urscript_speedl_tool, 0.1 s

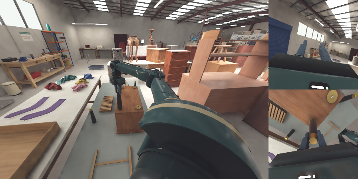R -124 356 617, 1 100 0, 82 -1 -57, 26. L -556 -1 -70, -72 -46 52, 58 0 81, 42. Base. Head -60 29. Camera 782, 0 48 88, 100 0 0

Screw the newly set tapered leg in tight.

speedl(in_tool([-0.006, -0.003, 0.001, 0.00, -0.01, 2.08]), a=5) # right
rq_move(255) # right
speedl(in_tool([0.000, 0.000, 0.000, 0.00, 0.00, 0.00]), a=5) # left
rq_move(158) # left
set_base([0.000, 0.000, 0.00])
set_head([0.00, 0.00])
